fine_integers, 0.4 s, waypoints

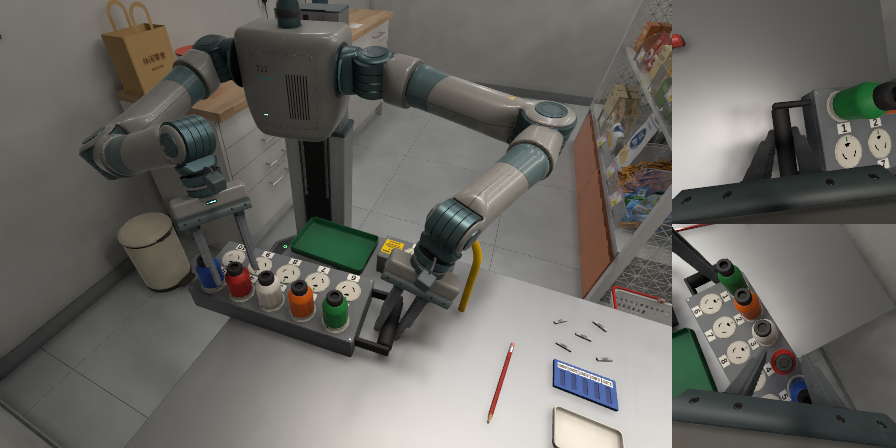R 637 106 132, 23 25 -94, 74 -68 0, 63. L 609 413 31, 23 -28 -93, -4 -96 28, 30. Camera 1000 440 646, -71 -24 -66, -31 95 -2
63690,10599,13181,-27098,-11904,-4745,6300,60942,41341,3078,28351,-58,3408,2964

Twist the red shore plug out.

63755,10578,8693,-27070,-12011,-4824,6300,60882,41214,2935,28234,-206,3283,0
